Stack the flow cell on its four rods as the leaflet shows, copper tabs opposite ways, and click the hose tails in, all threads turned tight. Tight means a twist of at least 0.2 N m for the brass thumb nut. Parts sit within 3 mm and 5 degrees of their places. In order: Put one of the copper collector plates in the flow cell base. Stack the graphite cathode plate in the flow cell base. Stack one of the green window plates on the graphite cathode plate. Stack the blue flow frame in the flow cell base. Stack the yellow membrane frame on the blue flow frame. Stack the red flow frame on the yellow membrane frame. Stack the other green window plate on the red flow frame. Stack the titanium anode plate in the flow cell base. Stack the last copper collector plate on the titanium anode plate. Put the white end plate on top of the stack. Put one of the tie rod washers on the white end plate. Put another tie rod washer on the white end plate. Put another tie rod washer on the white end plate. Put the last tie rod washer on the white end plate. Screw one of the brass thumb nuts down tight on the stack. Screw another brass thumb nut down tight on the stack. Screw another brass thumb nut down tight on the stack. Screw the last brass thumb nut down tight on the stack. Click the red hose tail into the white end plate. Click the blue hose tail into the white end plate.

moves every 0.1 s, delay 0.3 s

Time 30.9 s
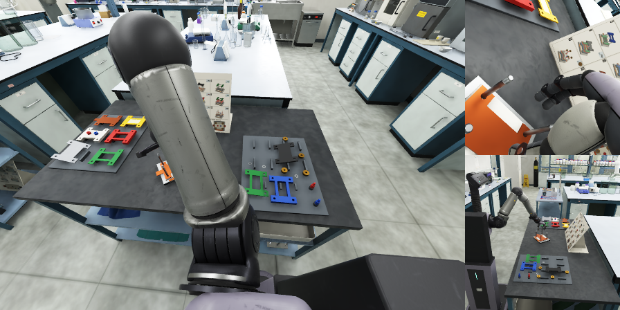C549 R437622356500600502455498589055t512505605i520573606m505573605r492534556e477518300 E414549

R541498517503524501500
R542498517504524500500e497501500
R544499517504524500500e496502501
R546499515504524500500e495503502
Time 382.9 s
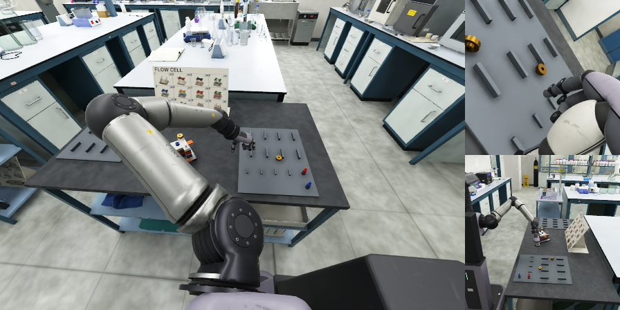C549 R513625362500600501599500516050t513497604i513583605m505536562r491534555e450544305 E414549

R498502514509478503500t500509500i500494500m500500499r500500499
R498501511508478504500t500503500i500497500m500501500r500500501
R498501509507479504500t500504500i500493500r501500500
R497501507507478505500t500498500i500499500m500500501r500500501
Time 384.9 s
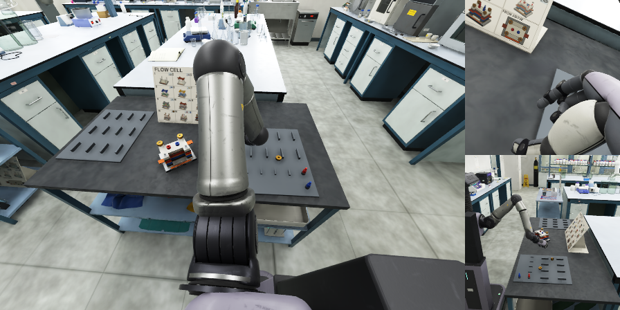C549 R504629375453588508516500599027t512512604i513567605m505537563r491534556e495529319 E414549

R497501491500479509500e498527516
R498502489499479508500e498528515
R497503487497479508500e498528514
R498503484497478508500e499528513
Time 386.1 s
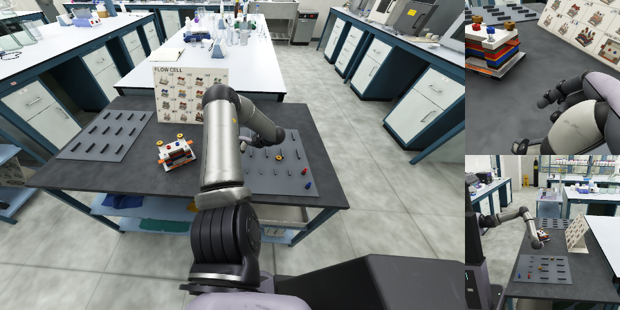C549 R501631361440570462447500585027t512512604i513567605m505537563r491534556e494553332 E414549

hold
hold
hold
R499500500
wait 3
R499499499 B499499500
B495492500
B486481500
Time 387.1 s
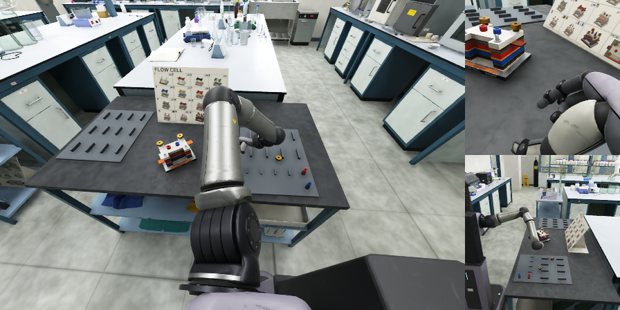C549 R501631361440570460445500583027t512512604i513567605m505537563r491534556e494554332 E414549

B477469500
B471460501
B468454501
B466453500
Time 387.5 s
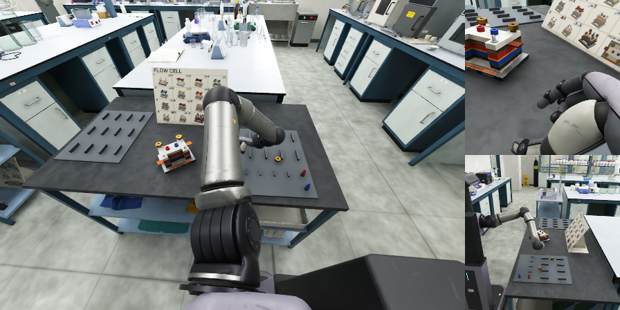C549 R501631362440570461445500583027t512512604i513567605m505537563r491534556e496554333 E414549

B468456500
B473463501
B481473501
B489485500
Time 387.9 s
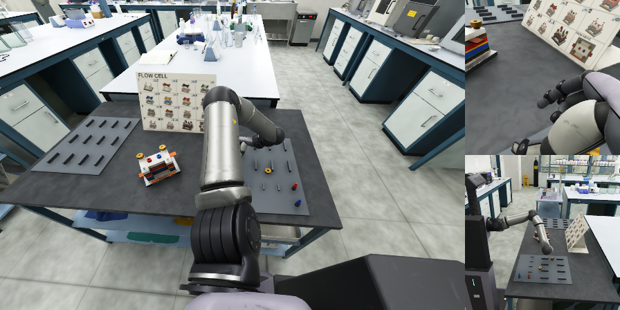C549 R501632361440570460445500583027t512512604i513567605m505537563r491534556e494554332 E414549

hold
hold
hold
hold
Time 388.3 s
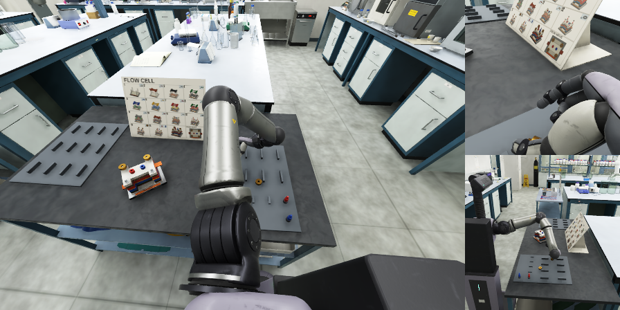C550 R500632360440569460445500583027t512512604i513567605m505537563r491534556e493554331 E414549

hold
hold
hold
R499510499
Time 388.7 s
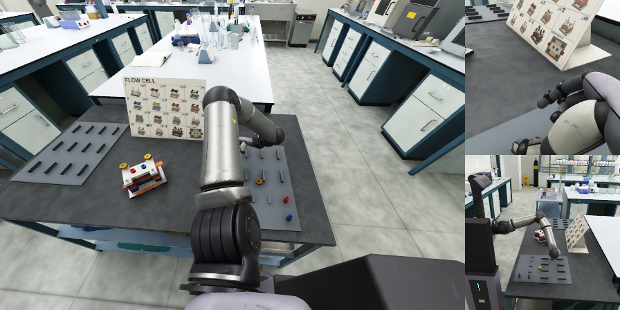C549 R501631361440570461445500583027t512512604i513567605m505537563r491534556e494554332 E414549

R499521499
R500526499
R499523499
R499519499
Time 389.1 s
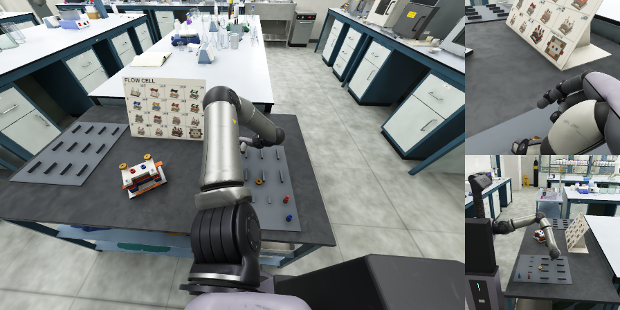C549 R501632361440570461445500583027t512512604i513567605m505537563r491534556e494555332 E414549

R499517499
hold
R500506500
hold
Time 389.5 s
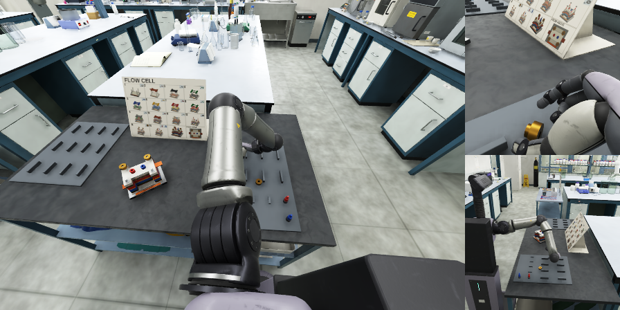C549 R501640361440570460445500583027t512512604i513567605m505537563r491534556e497560333 E414549

hold
hold
Rt500504500i500496500
Rt500505500i500495500
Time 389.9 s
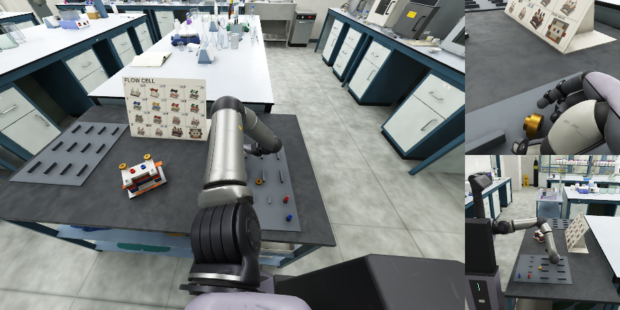C549 R501643361440570460445500583027t512512604i513567605m505537563r491534556e498562334 E414549

hold
Rt500504500i500495500
Rt500504500i500495500
hold
Rt500504500i500495500
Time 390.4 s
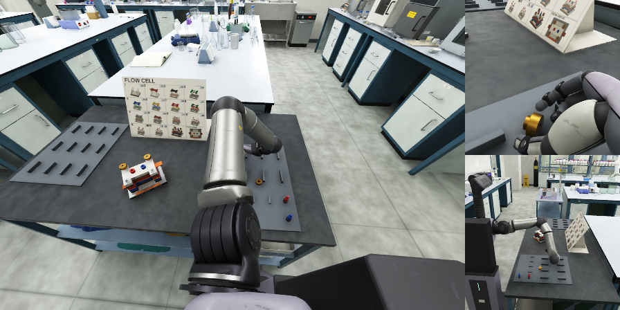C549 R501643361440570460445500583021t512516604i513562605m505536563r491534556e498562334 E414549

Rt500504500i500495500
Rt500504500i500495500
Rt500504500i500495500
Rt500504500i500499500
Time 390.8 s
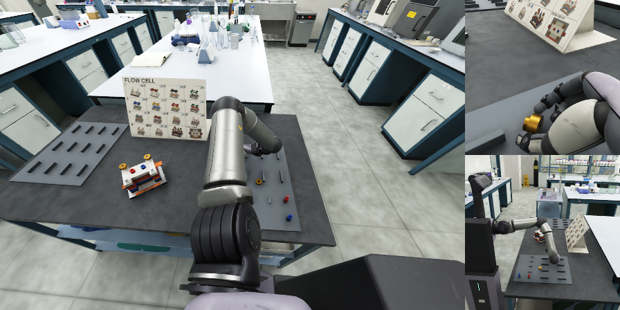C549 R501643361440570460445500583015t513520604i513558605m505536563r491534556e498562334 E414549

Rt500501499i500497499
Rt500505499i500493498m500500498r500500498
Rt500506498i501492497m500500497
Ri501493498r500500497
Rt500507498m500500497
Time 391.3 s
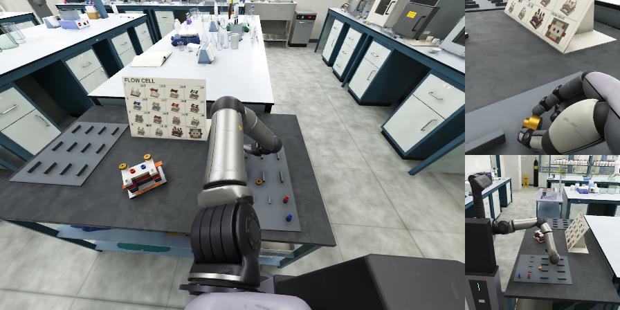C549 R501643361440570461445500583010t513523605i513555606m505536563r491534556e498562334 E414549

Rm500500497r500500498
Rt500506499r500500498
Rm500500498r500500498
Rm500500498r500501498
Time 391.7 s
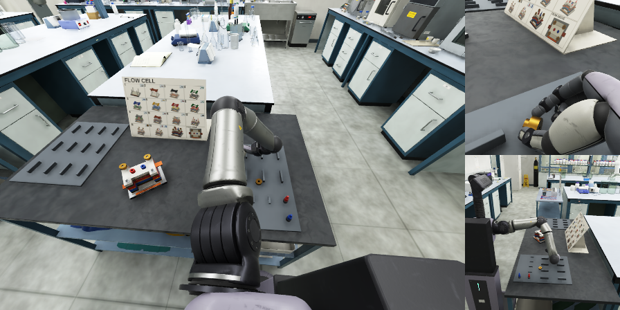C549 R501643361440570461445500583007t513525604i513552605m505537559r491534553e498562334 E414549

hold
R499495499i501494499
R499486499m500500501
R499478500r500500501
R497474503t500504499i500496499
R496477504501502497500t500504499i500496499
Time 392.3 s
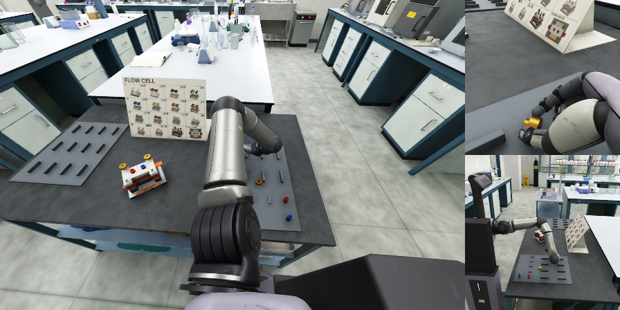C549 R501643361440570460445500583006t513525604i513552605m505537556r491535550e498561334 E414549

R495484505504504491500t499498502i499502502m500500505r500499505
R496491503504505491500t499499502i499501502
Rt500500502i500500502
Rt500504500i501496500m500500502
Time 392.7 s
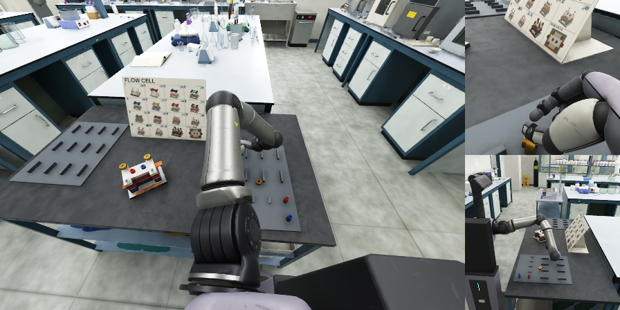C549 R500636362441570461445500584000t513531603i514545603m505537557r491535551e495557333 E414549

R500499500500500499500t500506500i501495500
Rt500506500
R500499499t500505498i500495498
R499499499t501510496i502489496m500500498r500500498
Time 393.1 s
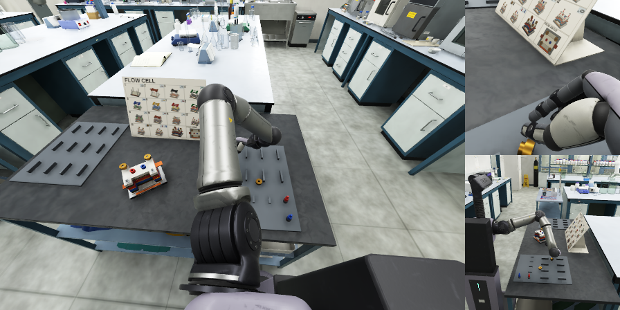C549 R500634363445576466449501586000t513531605i514546606m505537562r491534556e491552331 E414549

R499498499503500495500t501506497i501494498
R498497498507500489500t500494500i499510501m500500499r500500499
R497496498511500483500t500481500i497523502m500500501r500500501
R496496497512500481500t500479500i498526501
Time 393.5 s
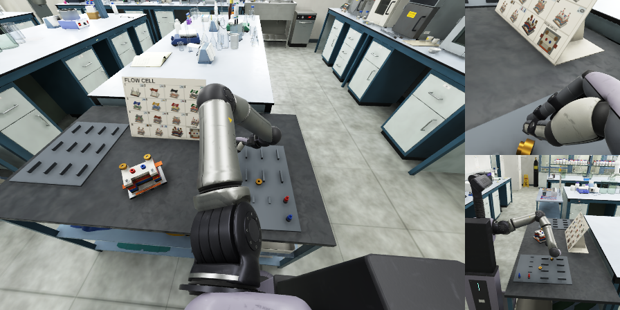C549 R500634363445576466449502586000t512533605i514541605m505536562r491534555e491552331 E414549

R497497497513500479500i499521499
R497497497513500479500i500510497m500500501
R497497498513499479500
R497497497512499479500
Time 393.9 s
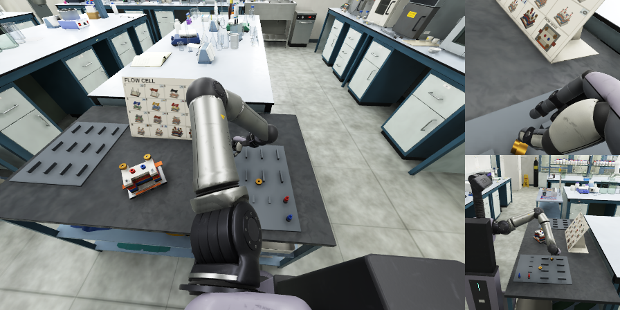C549 R500633363458587474449501586014t512520605i513557608m505536562r491534555e485547328 E414549

R497497497512500479500
R497497497512500480500
R497497498510500484500t501501500
R498498498
